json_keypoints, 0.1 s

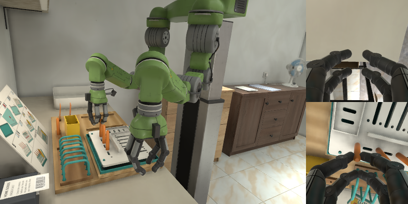R 476 30 918, 1 -1 -100, -26 97 -1, 6, tips 19 -11 146, 18 12 146, -18 6 145, -18 -4 145. L 437 460 956, 0 0 -100, -100 1 0, 18, tips 18 16 146, 18 -17 147, -18 -17 147, -18 17 147. Base. Camera 653 882 1274, -45 -85 -28, -89 45 7
{"right": {"points": [474.5, 31.1, 1038.3, 479.1, 17.1, 918.5, 472.3, 42.4, 918.2], "thumb": [18.6, -10.5, 145.9], "index": [18.4, 11.7, 145.6], "middle": [-18.4, 6.4, 145.3], "ring": [-18.4, -3.9, 145.5]}, "left": {"points": [437.6, 460.2, 1076.0, 418.5, 460.0, 956.0, 456.0, 459.7, 955.9], "thumb": [18.5, 16.4, 146.3], "index": [18.4, -17.1, 146.8], "middle": [-18.4, -16.8, 146.8], "ring": [-18.4, 16.7, 146.5]}, "base": [0.0, 0.0, 0.000]}

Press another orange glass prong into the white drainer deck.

{"right": {"points": [474.8, 31.3, 1037.5, 478.7, 20.4, 917.7, 473.5, 39.7, 917.4], "thumb": [18.6, 12.5, 132.9], "index": [18.4, -20.3, 126.6], "middle": [-18.4, -24.4, 125.5], "ring": [-18.4, 27.0, 124.5]}, "left": {"points": [437.3, 460.2, 1076.1, 418.3, 460.0, 956.2, 455.7, 459.7, 956.1], "thumb": [18.5, 16.3, 146.3], "index": [18.4, -17.0, 146.8], "middle": [-18.4, -16.7, 146.9], "ring": [-18.4, 16.4, 146.5]}}
